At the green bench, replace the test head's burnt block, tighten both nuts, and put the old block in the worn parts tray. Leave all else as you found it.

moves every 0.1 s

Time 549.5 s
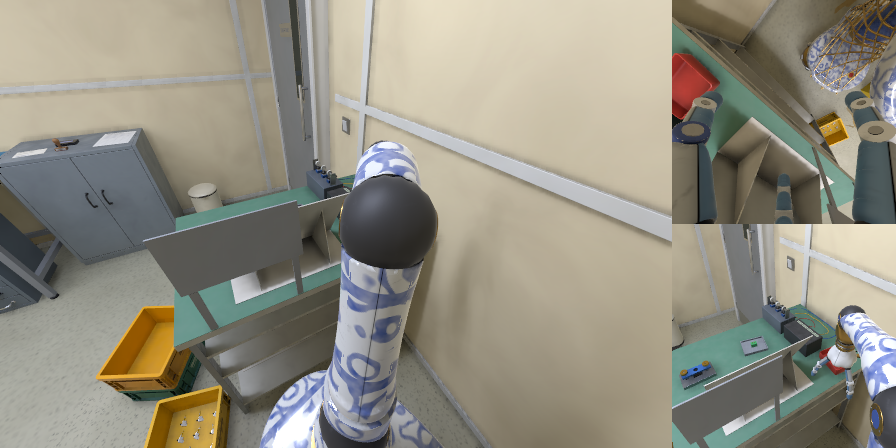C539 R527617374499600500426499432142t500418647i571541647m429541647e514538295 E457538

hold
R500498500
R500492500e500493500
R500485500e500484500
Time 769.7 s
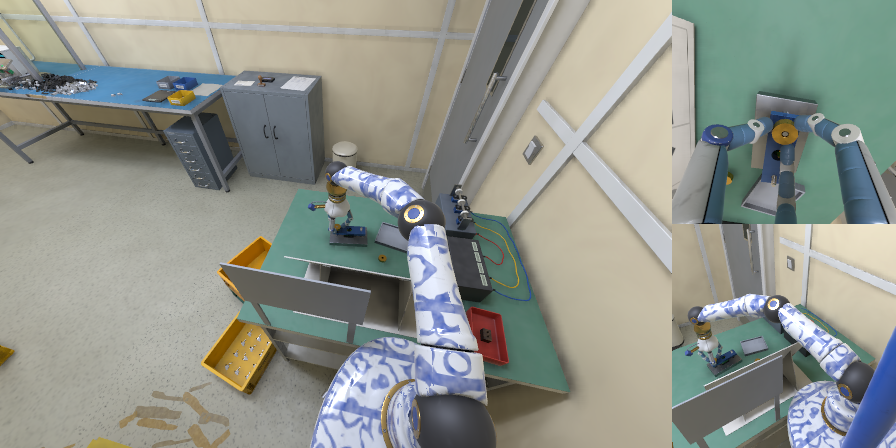C549 R503675397501600501540499592033t500475646i522511646m481516646e547595332 E511549

Ri511510499m489502500
Ri507505500
hold
Ri500499501m498500500
R500498500t500499501
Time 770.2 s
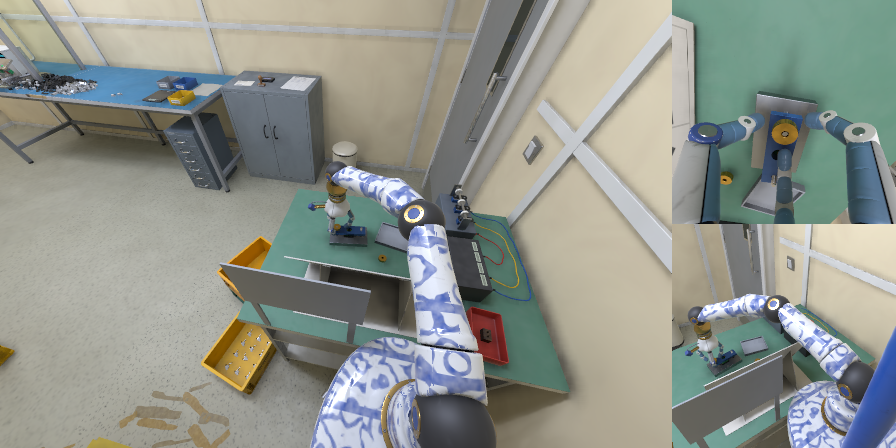C549 R503675397501600501540499592052t500467646i530517646m471517646e547595332 E511549

R501486499500499501500
R503475498500496501500e507489497
R511475493500484500500e515487496
R519482488500470500500e526485493
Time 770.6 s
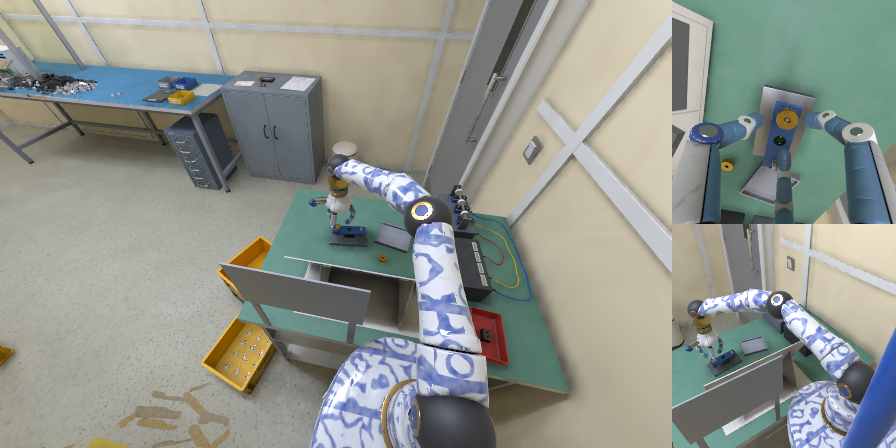C549 R505667396500600501530499595052t500466647i530517647m471517646e551591331 E511549

R527491483500458500500e534487492
R532498480499450500500e539491490
R534502478499447499500e541495488
R535502478499446499500e541497486
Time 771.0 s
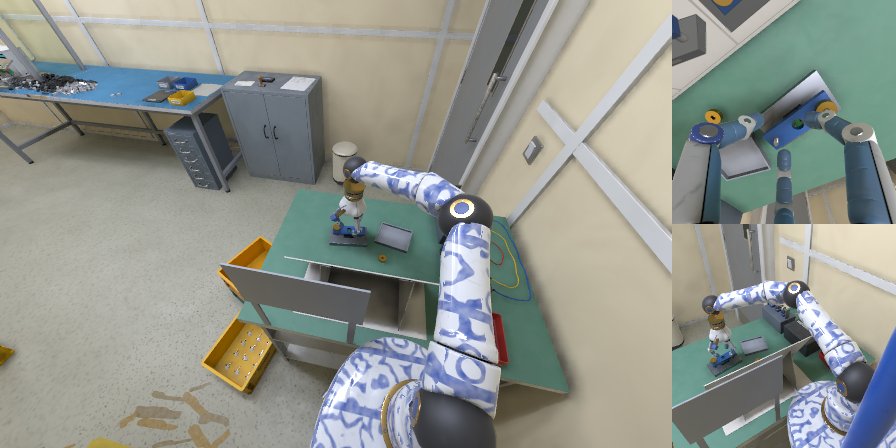C549 R518665389500600501462499592052t500466647i530517647m471517646e567586326 E511549

R535502478499446500500e539499485
R534503478499446500500e538502484
R534503478499446500500e537503482
R534503478499447500500e535504481
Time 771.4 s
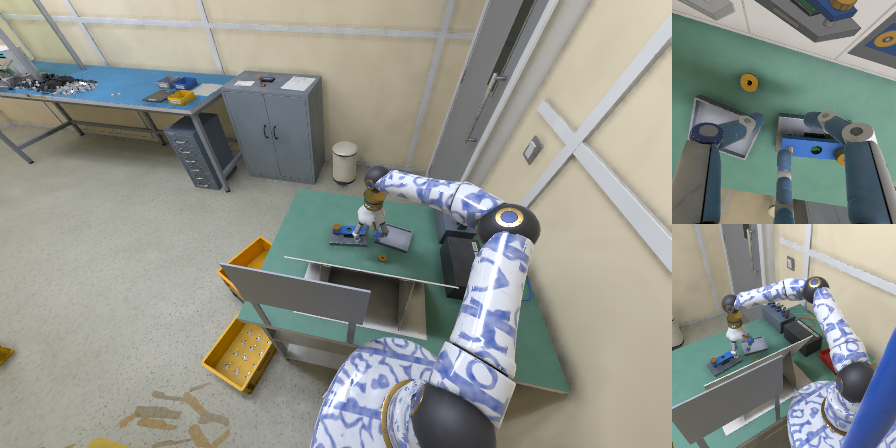C549 R532666380499600501407499536052t500466647i530517647m471517646e584586319 E511549

R533506479499450500500e532505481
R529510481499455499500e528508483
R519518487499469499500e519513491
R509524494500484500500
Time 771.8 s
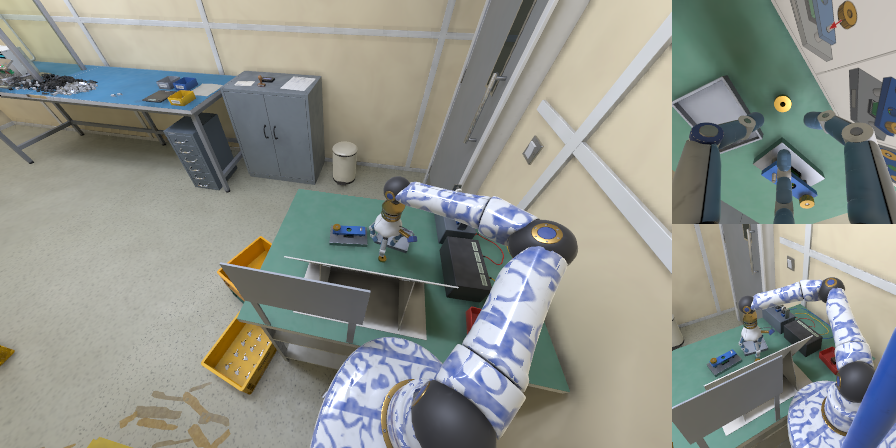C549 R544671373499600500404499474052t500466647i530517647m471517646e596590312 E511549

R503518499500494500500
hold
hold
hold
hold
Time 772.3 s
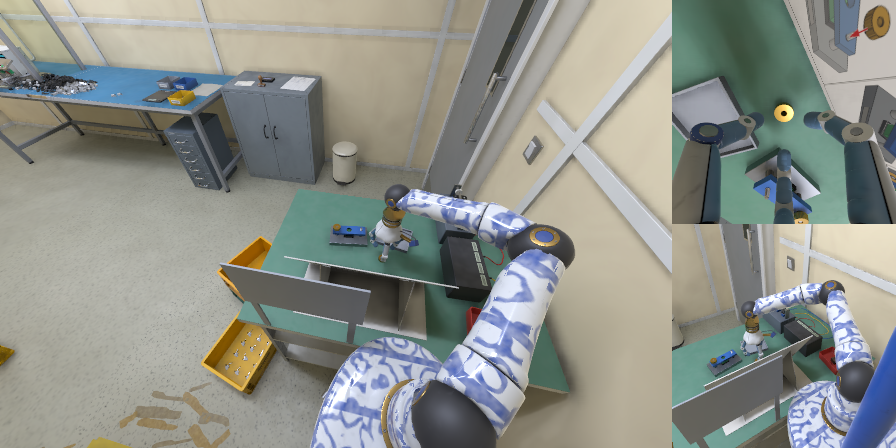C549 R545675372499600500405499469052t500466647i530517647m471517646e597592312 E511549

R501510499t500501500i499500500
R502520498t500508498i492496498m508495498
R502525498t500503500i498499500m501499500
R502524498t500505499i495497499m505497499
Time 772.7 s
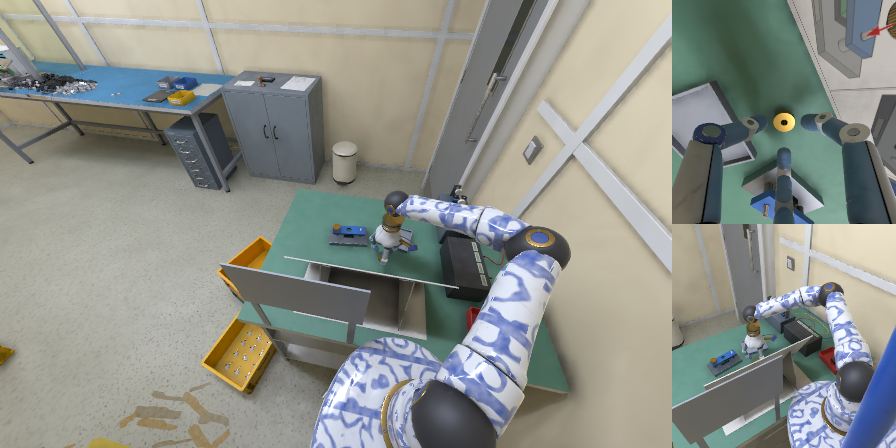C549 R545683372499600500405499469043t500471646i526515646m475515645e597595313 E511549

R501518498t500512496i485492494m514492495e502512502
R500512499t500499500i500500501m500500501
R500506500
Ri509505503m491505503
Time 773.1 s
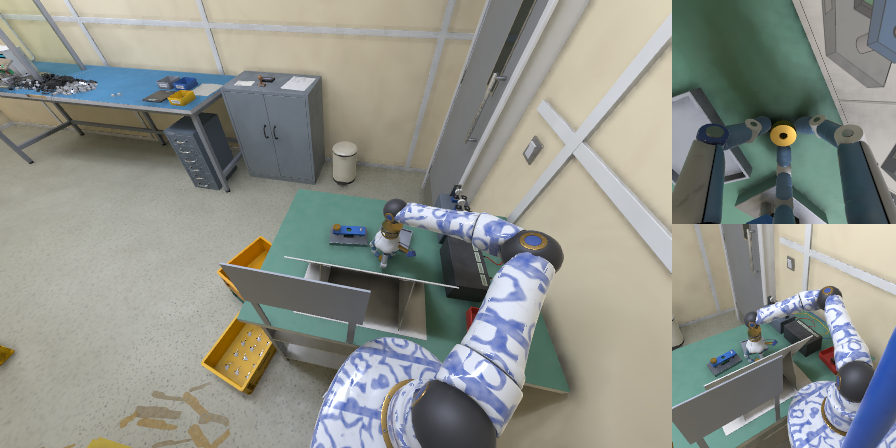C549 R546688371499600500405499469037t500472646i522513646m477513646e598599314 E511549

Ri504502501m496502501
hold
Rt500502500i497499500m503499500
Rt500504500i496498500m504498500
Rt500504500i496497500m504498500
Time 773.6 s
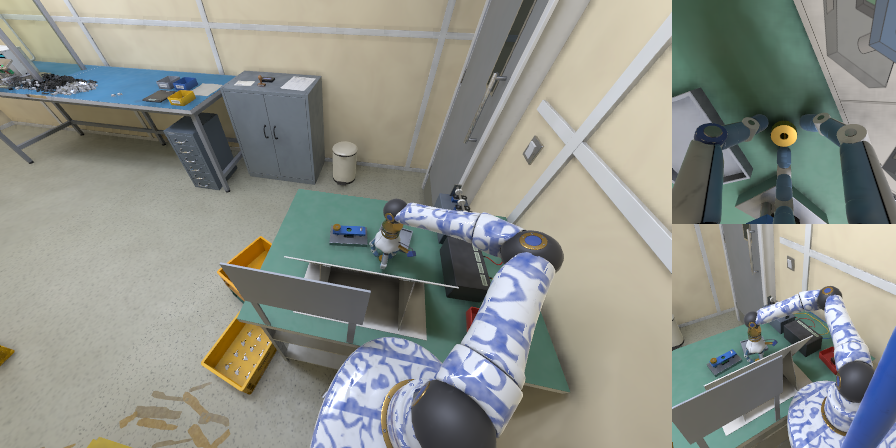C549 R546688371499600500405499469040t500472646i524514647m476514647e598599314 E511549

Rt500504500i496497500m504497500
Rt500504500i496497500m504497500
Rt500504500i495498500m504497500
Rt500504500i495498500m505498500
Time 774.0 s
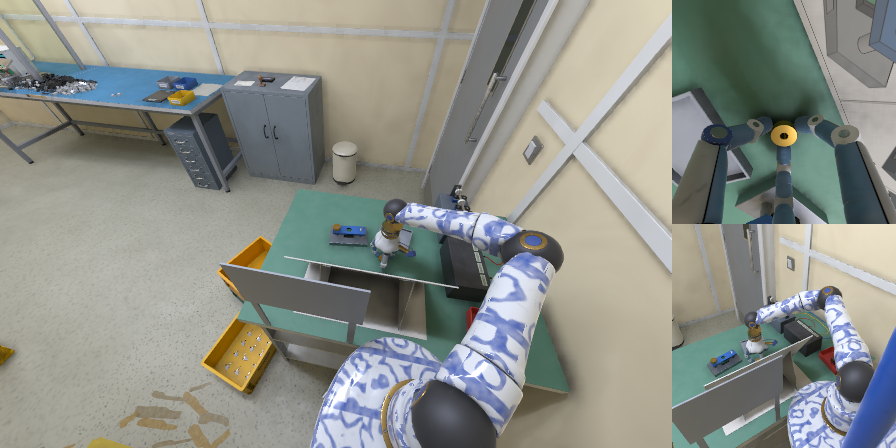C549 R546688371499600500405499469029t500477646i519511647m480511647e598599314 E511549

Rt500504500i495498500m505498500
Rt500504501i499500500m501500500
Rt500502499i495497498m505497498
Rt500507496i488493494m512493494
Rt500512494i482489490m518489490
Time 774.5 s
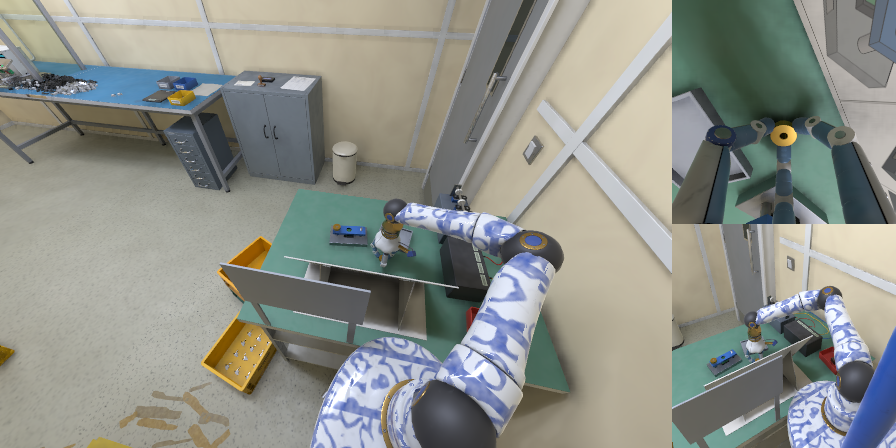C549 R546688371499600500405499469024t500479646i517509647m482510647e598599314 E511549

Rt500513494i482490490m518490490
hold
hold
R499487500
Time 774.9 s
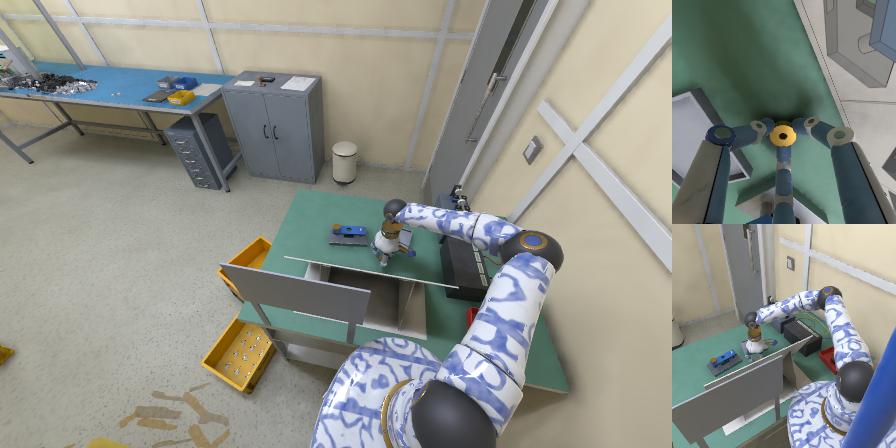C549 R546688371499600500405499469023t500480646i516509646m483510646e598599314 E511549

R498473500500499500500
R497461502500495500500
R494455507500488500500e495484498
R488460516499473500500e488494507
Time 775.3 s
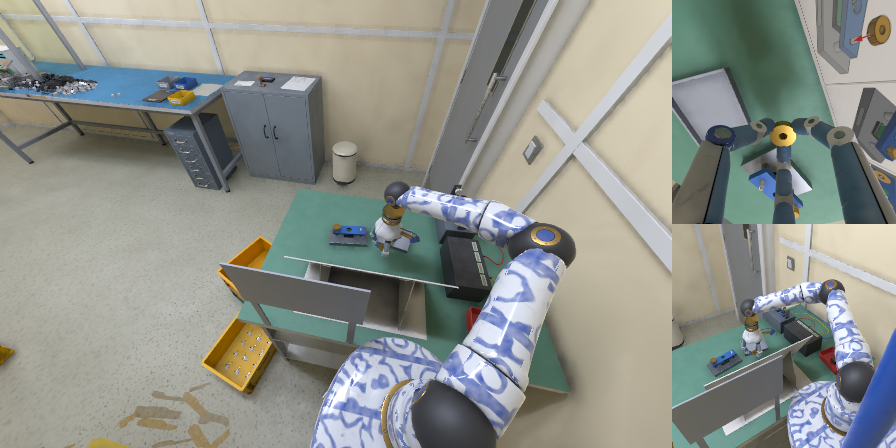C549 R543671374499600501410499456023t500480646i516509646m483510646e596591312 E511549

R482471525499459500500e479502517
R478483530500452500500e475509522
R478491530500450500500e473513522
R479494530501449500500e471515522
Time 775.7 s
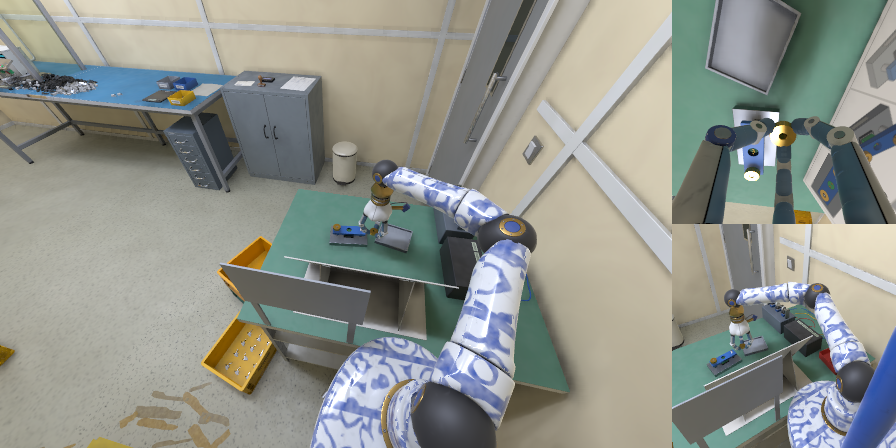C549 R534664386499600498461498408023t500480646i516509646m483510646e586594321 E511549

R479496530501450500500e468514521
R480500528501454500500e468512518
R483506524501461500500t500513494m517489491e472512514
R490515516502475499500e483513509
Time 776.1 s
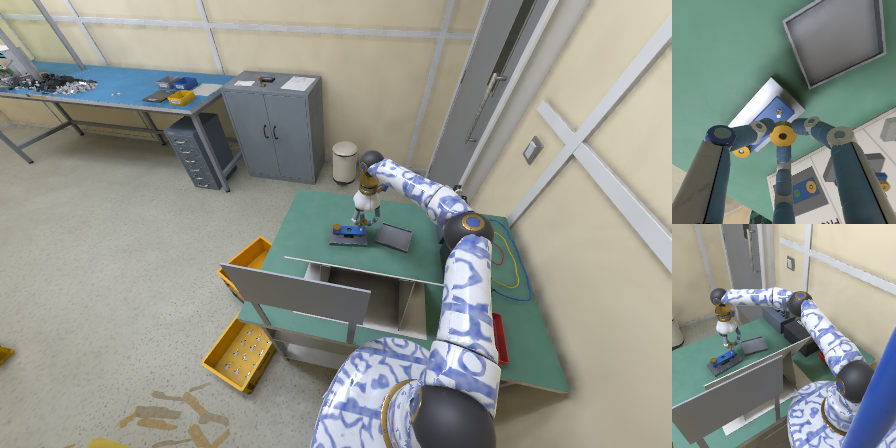C549 R526665396499600498523498403023t500480646i516509646m483510646e573600328 E511549

R496521508502487499500
R499515503501495500500
hold
hold
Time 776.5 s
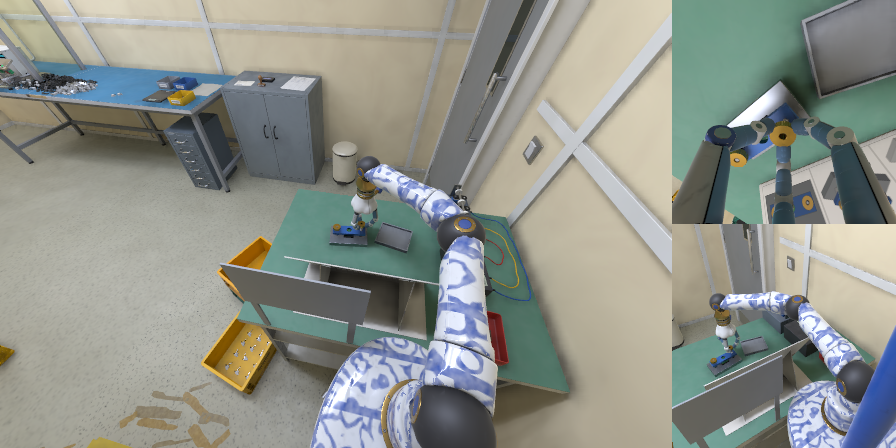C549 R525670398500600499529499404023t500480646i516509646m483510647e571604330 E511549

hold
hold
R501502500
R502504500
R502505500
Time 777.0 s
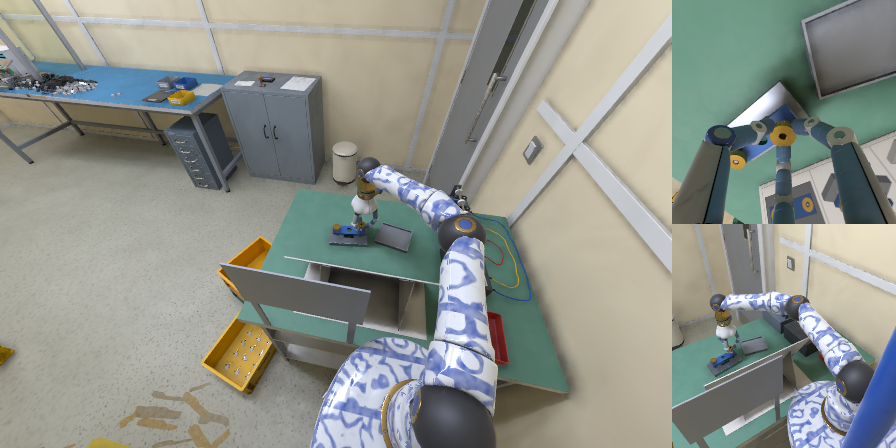C549 R526671398500600499529499404023t500480646i516509646m483510647e571604330 E511549

R501505500
R500505500
R499505500
hold
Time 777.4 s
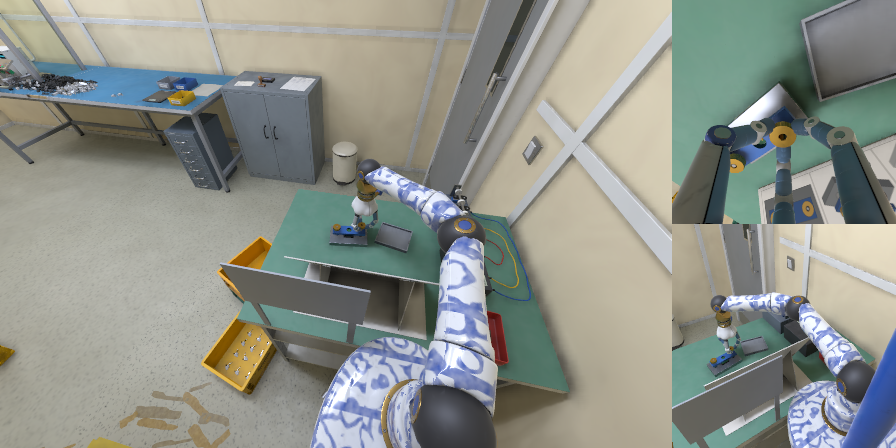C549 R526673398500600499529499404023t500480646i516509646m483509646e571605330 E511549

Ri484491492
hold
hold
hold
R500501499
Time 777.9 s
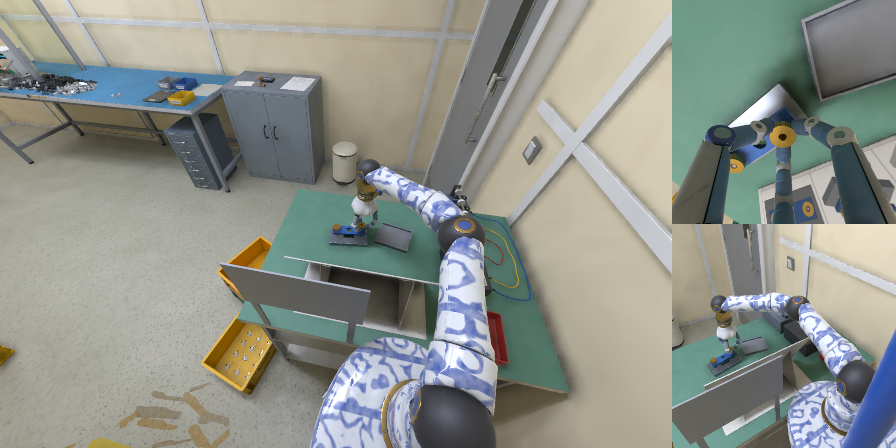C549 R526672398500600499529499404023t500480646i516509646m483510646e571605330 E511549

R501499499
R501500498
R500501498m516489491
R500503498
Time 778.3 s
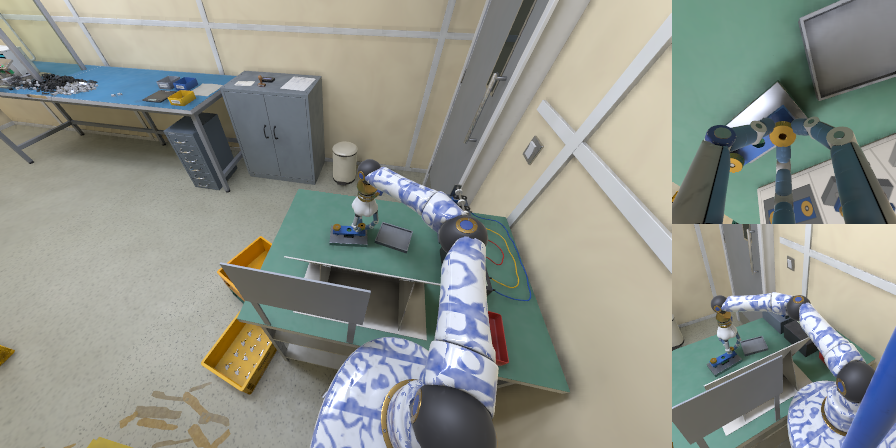C549 R526673397500600499529499404023t500480646i516509646m482509646e572604330 E511549

R500504500
R500502500
hold
hold
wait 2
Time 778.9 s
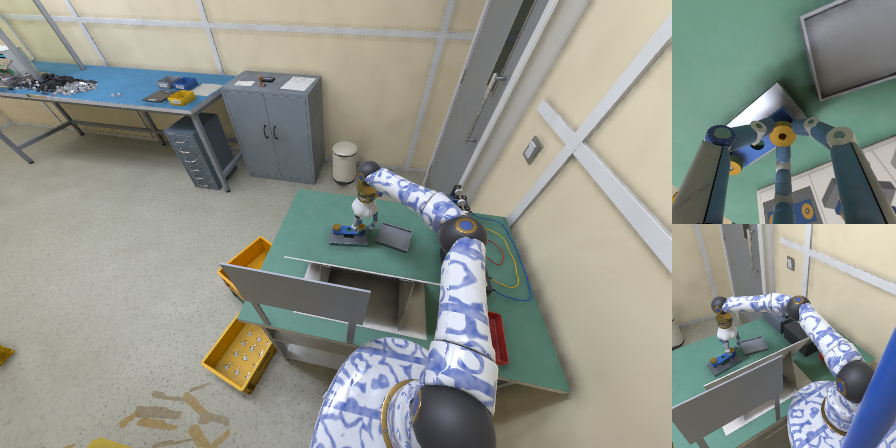C549 R526674397500600499529499404023t500479646i515509646m482509646e572605330 E511549

R500501500500503500500i486491492
R499502500500507500500
R499502500500512500500
R499501500500519500500e499502501
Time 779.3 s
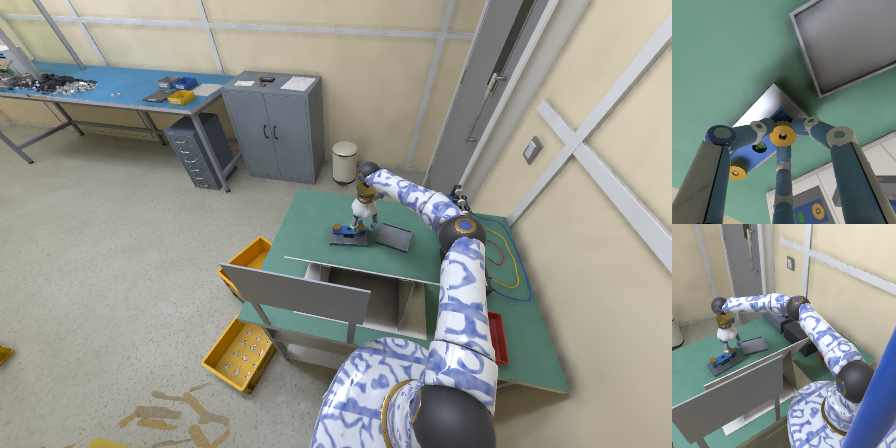C549 R526674397500600499516499401023t500480646i516509646m483510646e572605330 E511549

R499500500500529500500
R499500500500539500500
R499500500500548500500e499498500
R499500500500553500500i485492492m515488491
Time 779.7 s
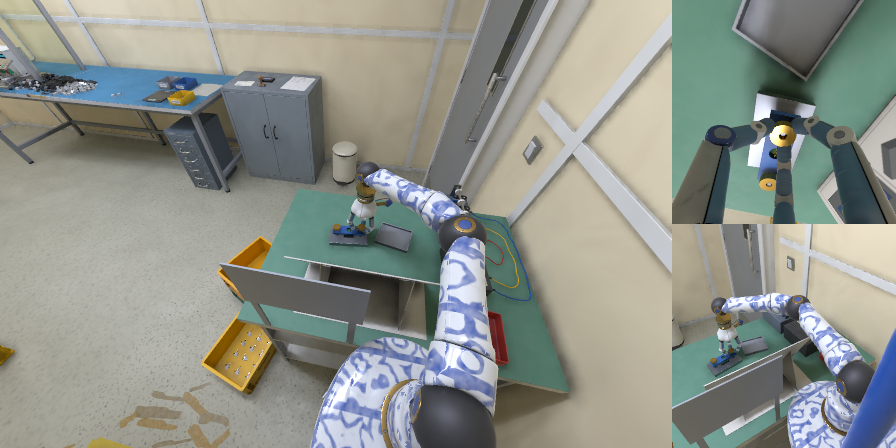C549 R526674397499600499456499410023t500480646i516508646m483510646e571604330 E511549

R499500501500556500500
R499500501500557500500e498497500
R500500501500557500500
R500500500500557500500
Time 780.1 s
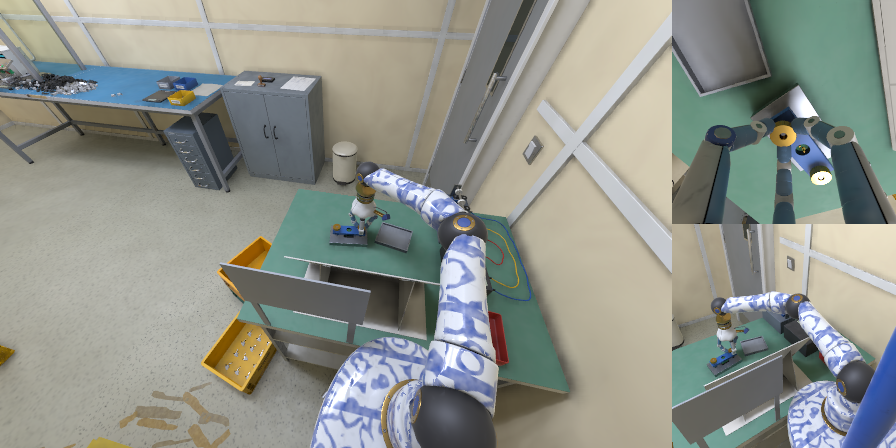C549 R526674398499600500403499474023t500480646i516509646m483510646e571602330 E511549

R500500500500557500500e498495500
R501500500500557500500
R501500500500557500500
R501501500500557500500e498496500
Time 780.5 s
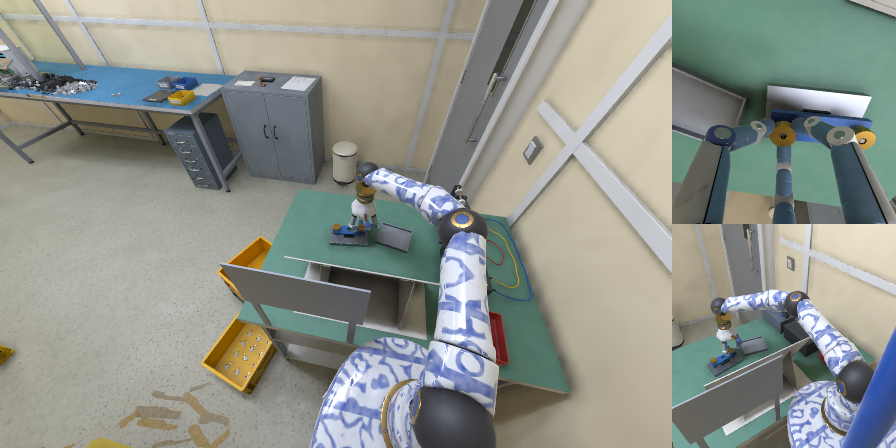C549 R527674397500600501417500555023t500480646i516509646m483510646e570599329 E511549

R501501500500558500500
R501500500500558500500i485493492m514487491
R501500500500557500500e498495499
R501500500500557500500
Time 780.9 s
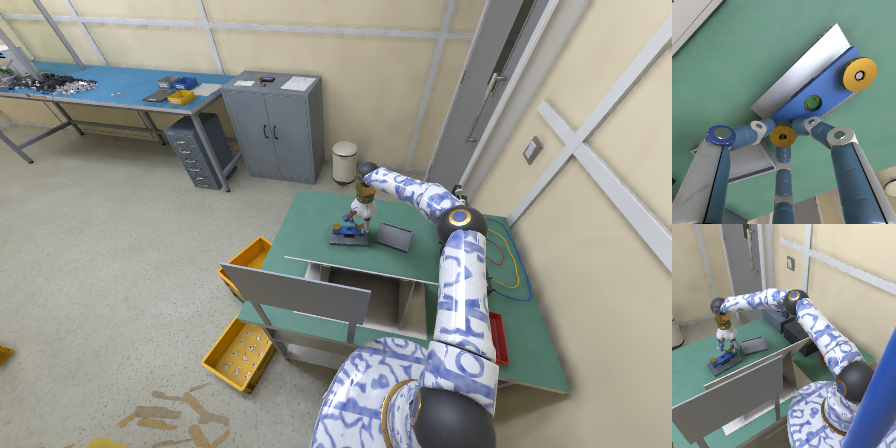C549 R527674397500600501487499599023t500480646i516509646m482509646e568597329 E511549

R501500499500557500500
R501500499500557500500e498494499
R501501499500557500500
R501501499500557500500
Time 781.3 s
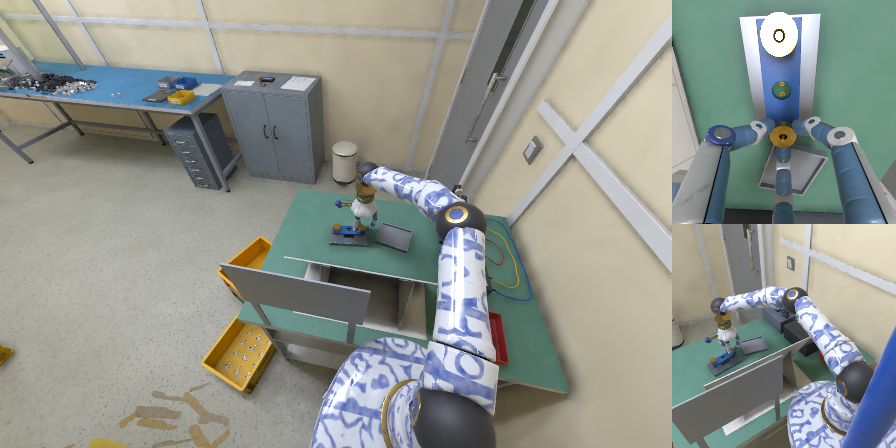C549 R526675396501600500566499575023t500480646i516509646m482509646e566594329 E511549

R501500499500557500500
R501501499500557500500e497493498
R500500499500557500500
R500500499500557500500i486492493m515488491
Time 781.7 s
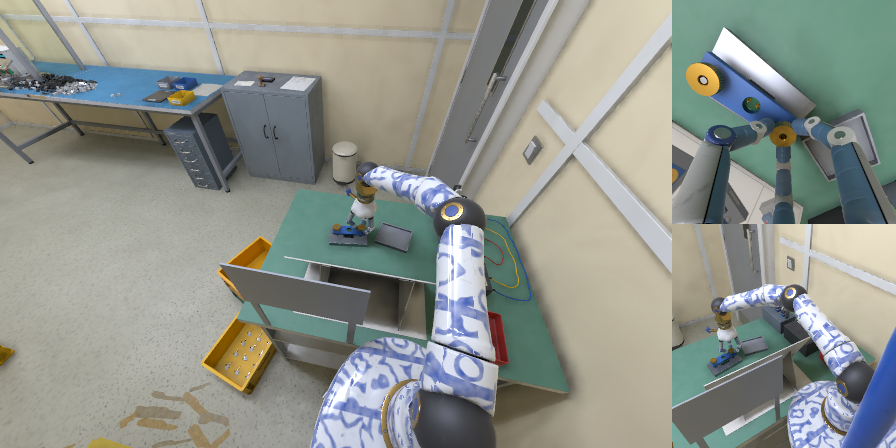C549 R526675396501600499600499500023t500480646i516509646m482509646e564590328 E511549

R500501499500557500500e495493499
R499500499500553500500
R499500499500533500500
R499500499500512500500
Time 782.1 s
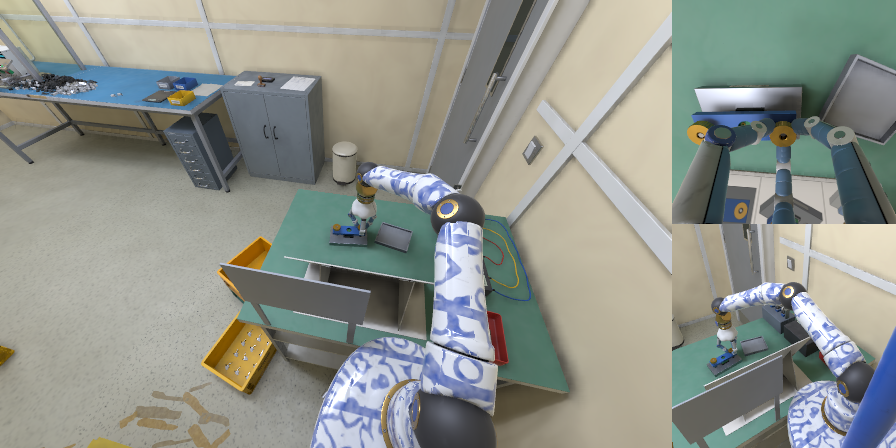C549 R526675397500600499581499442023t500480646i516509646m483509646e562587328 E511549

hold
hold
R500501499500497500500t500509496i489494495m511491494
R500500499500492500500t500503499i496498499m504497499
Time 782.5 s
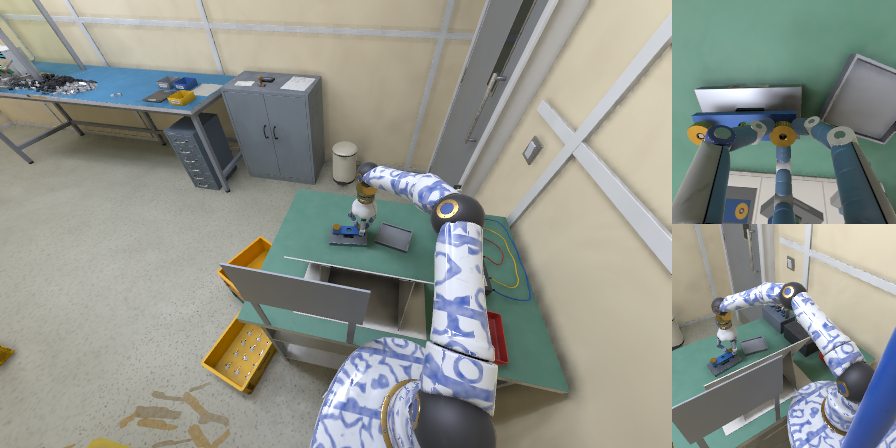C549 R526675397500600500583500444023t500479646i516509646m482509646e562587328 E511549

R499500499500482500500t500499500i501500500m499500500
R499500499500470500500t500499500i501500500m499501500e505506501
R499500499500457500500t500498500i501500500m499501500
R500500500500448500500t500498500i501500500m498502500
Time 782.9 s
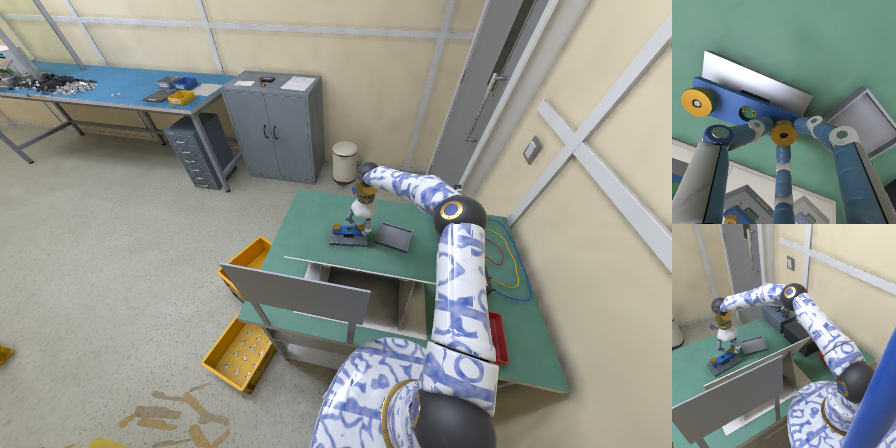C549 R526675396500600500600500491028t500477646i519512647m481510647e563589328 E511549

R500500500500444500500t500496500i505502499m496503500e507510502
R500500500500443500500t500497500i505502499
R501499500500444500500i505502499m497502500
R500499500500444500500i502501500e505508501
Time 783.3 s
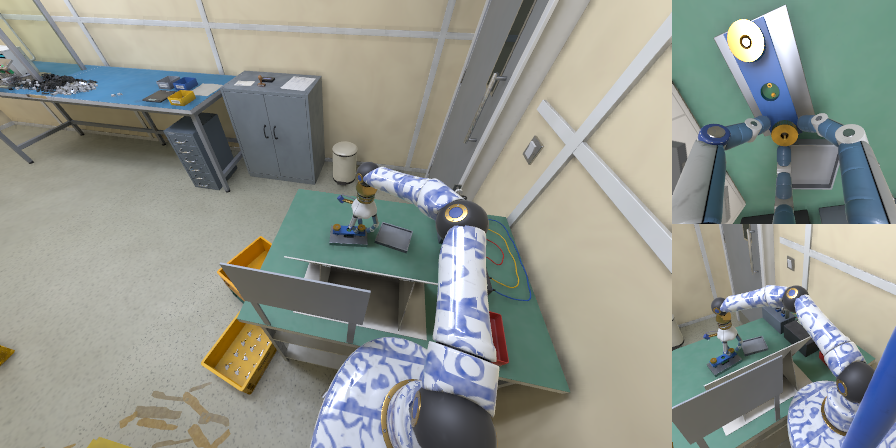C549 R526674396501600500573499568037t500474646i524513646m477513647e566592328 E511549

R499500500500443500500
R500501500500443500500e505509501
R500500500500444500500t500499500
R500500500500443500500e504508501
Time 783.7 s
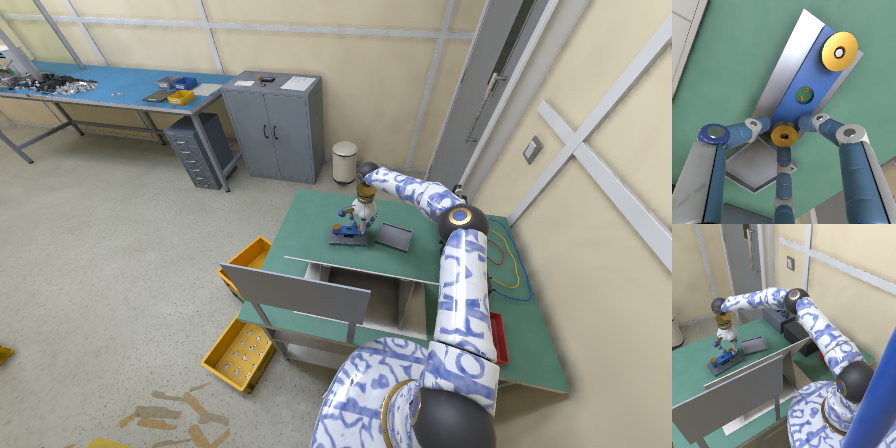C549 R527674396500600501497499600038t500473646i524514646m477513647e568595329 E511549

R500500500500443500500
R500500500500444500500e503507501
R500499500500444500500
R500500500500443500500e502507501
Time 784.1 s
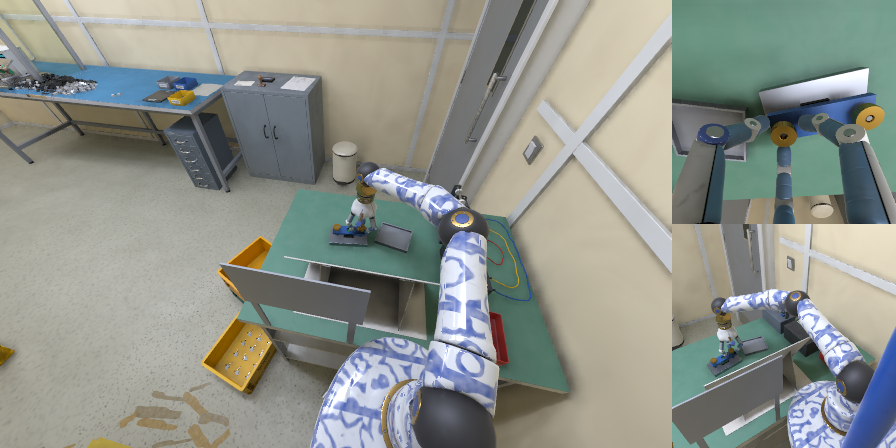C549 R527674397499600501423499564038t500473646i524514646m477513647e569598329 E511549

R500500500500443500500
R500500500500444500500e502508501
R500500500500444499500
R500500500500443500500e502508501
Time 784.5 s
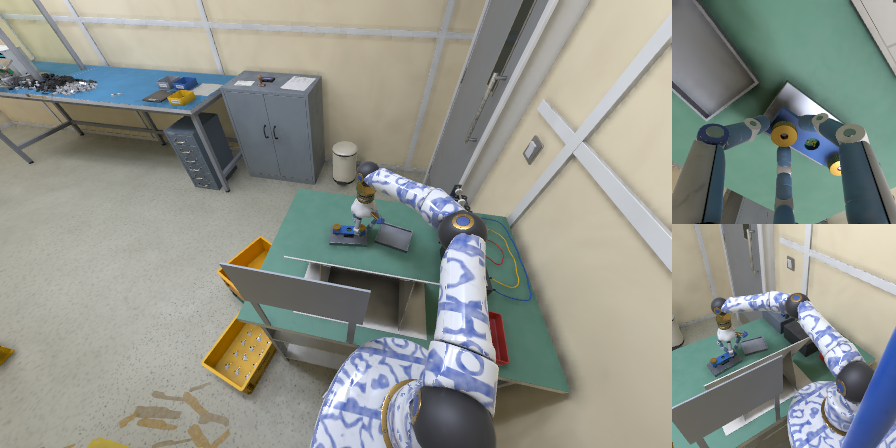C549 R526674398499600500401499485038t500473646i524514646m477513647e570601329 E511549

R500500500500443500500
R500500500501444500500
R499499500501444500500e502504500
R500499500500443500500
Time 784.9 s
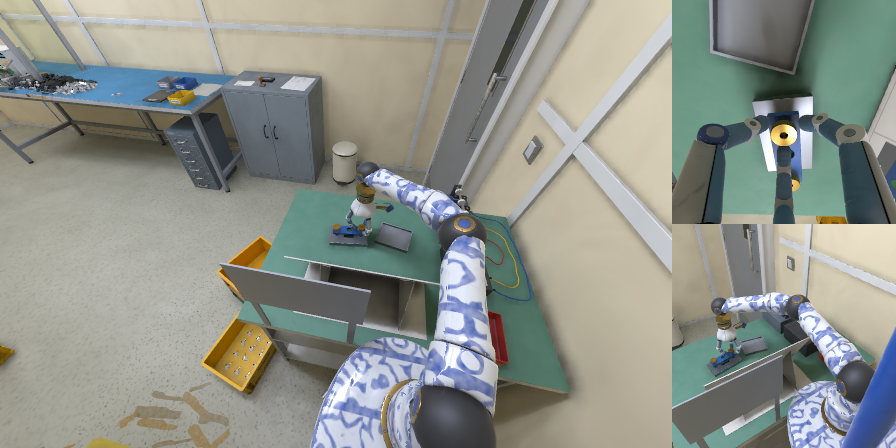C549 R526674398499600500445499416038t500473646i524514646m477513647e571603330 E511549

R501500500500443500500e501505501
R500500500500445500500
R500499500500455500500e501504500
R500500500500468500500
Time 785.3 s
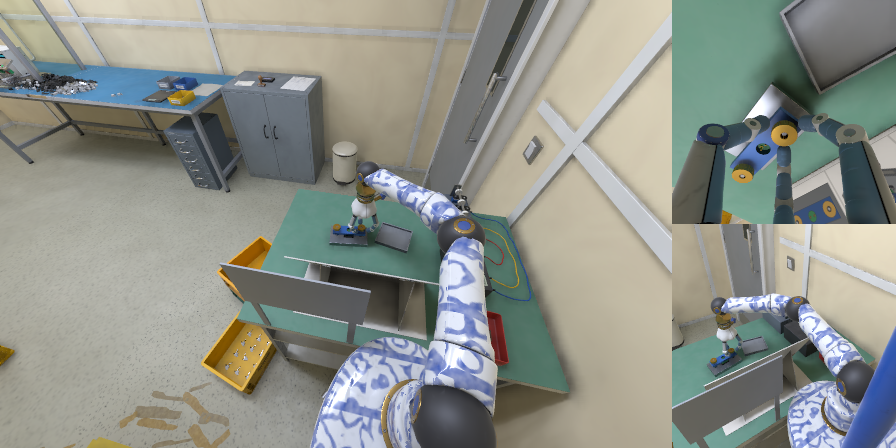C549 R525674397500600499515499401038t500473646i524514646m477513647e571605330 E511549

R500500500500480500500
R500500500500489500500
hold
R500500500500499500500
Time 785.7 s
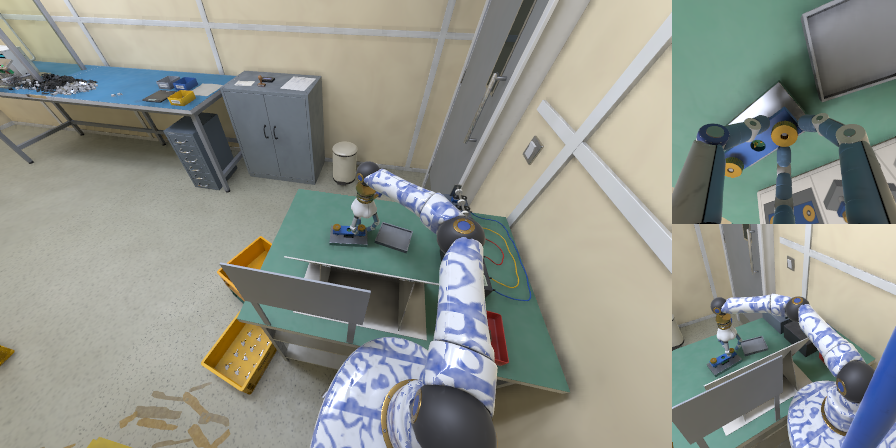C549 R525675397500600499530499404038t500473646i524514646m477513647e571606330 E511549

hold
hold
R500500499500501500500t500504500i496498500m505497500
R500500499500502500500
R500499500501505500500t500504500i496498500m505497500
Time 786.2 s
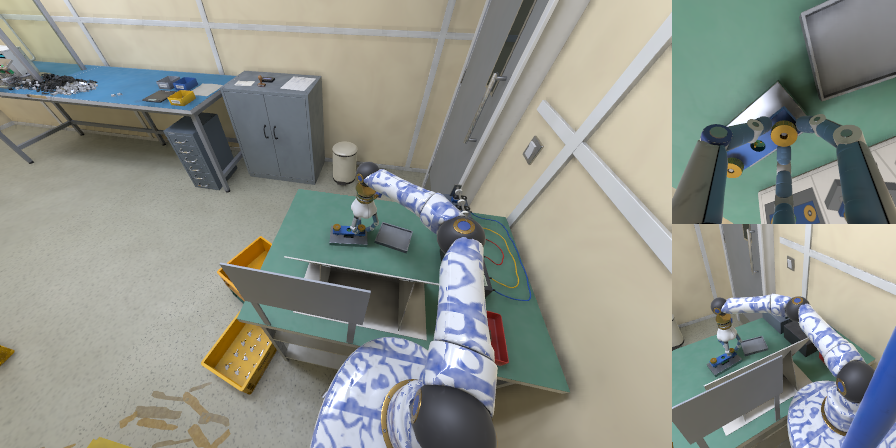C549 R525675397500600499527499404031t500476646i521512646m481511647e571606330 E511549

R500499500500507500500t500504500i496498500m505497500
R500500499500513500500t500504500i496498500m505497500
R500500499500520500500t500504500i496498500m501500499e501501500
R501500500500529500500t500502499i496498498m504497498
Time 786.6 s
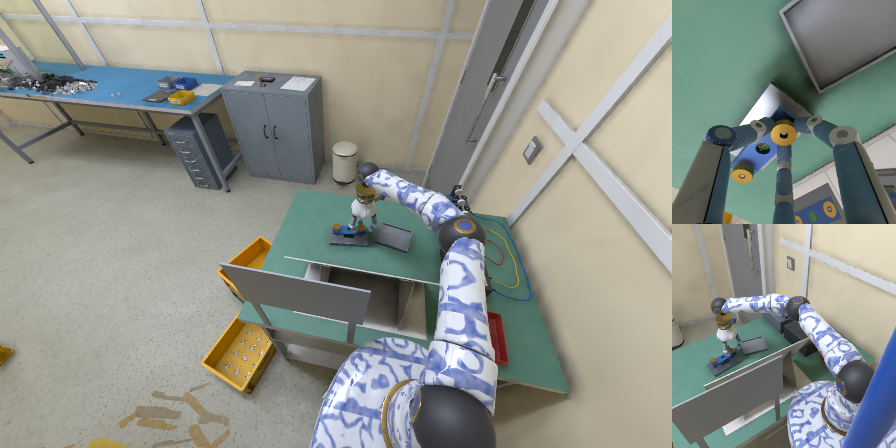C549 R525675397500600499504499400026t500479647i519511647m483510647e572605330 E511549

R501500500500538500500t500507497i490495495m510494495
R501500500500547500500t500512494i485492491m516490491e499497500
R500499500500553500500t500513494i484491492m517489491
R500499500500556500500i485491492e498495500
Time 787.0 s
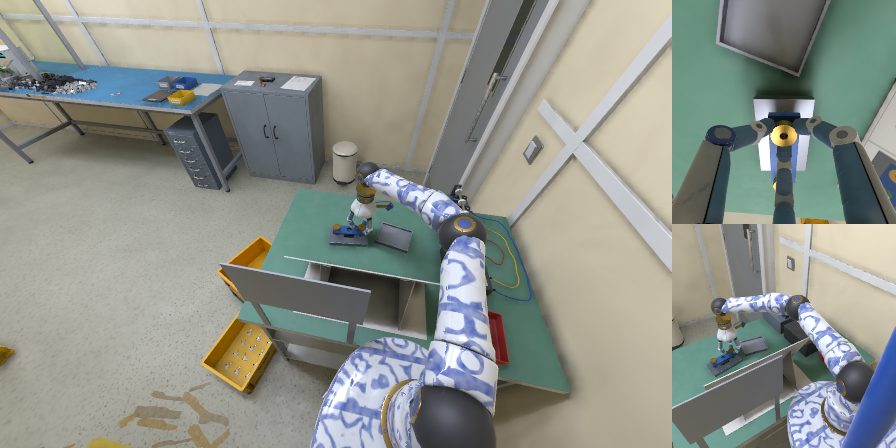C549 R526675397499600500437499422023t500480646i517510646m484510646e571603329 E511549

R500499499500557500500m516490491
R501499499500557500500m515490491e499496500
R501499499500557500500
R500499499499557500500e498495499
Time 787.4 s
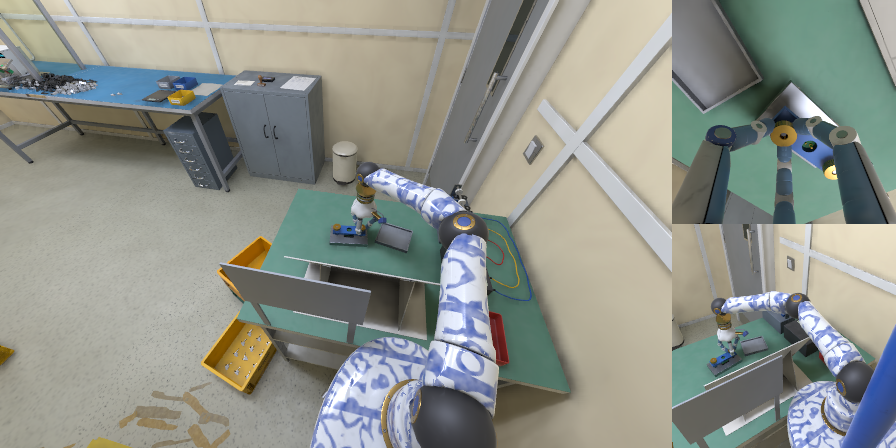C549 R526675397499600501400499496023t500480646i517510646m484510646e571601329 E511549

R500499499499557500500
R500499498500556500500e499494499
R500499498500556500500
R500499498500557500500e499495499
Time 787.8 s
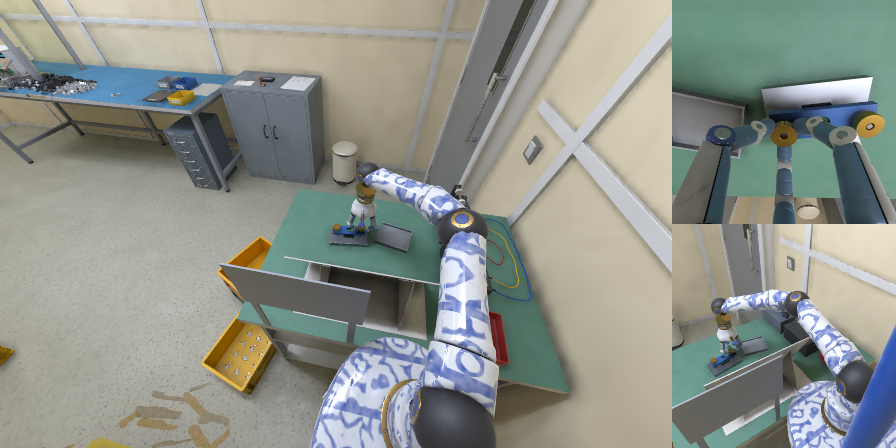C549 R527675397500600501431499572023t500480646i517510646m484510646e569599329 E511549

R500499499500557500500
R500499499500557501500
R500498499500557501500e498493499
R500498499500557500500i486490492m515489491
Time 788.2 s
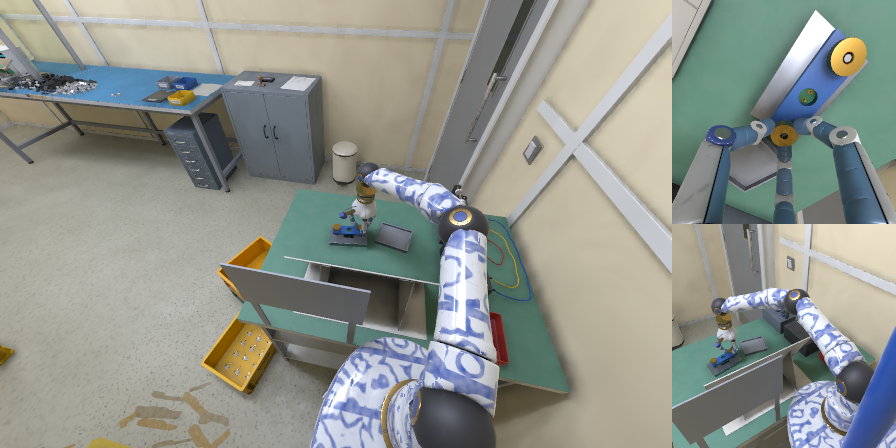C549 R527675396500600501509499600023t500480646i517510646m484510646e568596329 E511549

R499499499500557500500
R499499499500556500500e496494499
R499498499500556500500
R499499499500557500500
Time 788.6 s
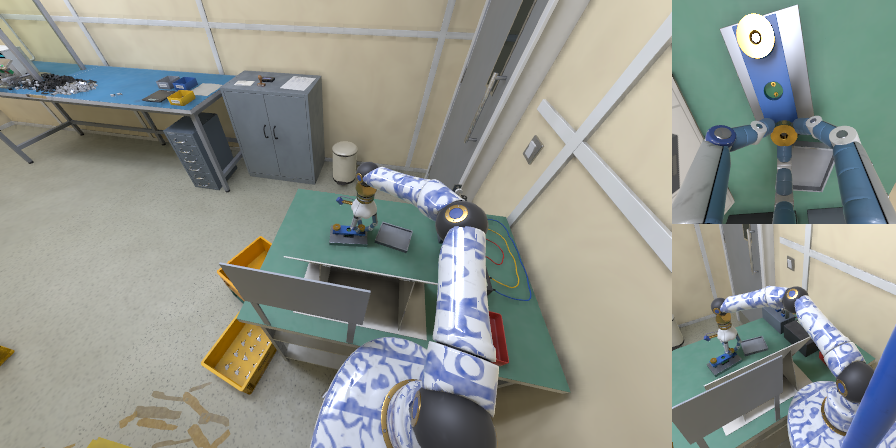C549 R526675396501600500580499560023t500480646i517510646m484510646e566593328 E511549

R499499499500557500500e495492499
R499499499500556501500
R499499500500556500500m514488492e495494499
R499498500500557500500
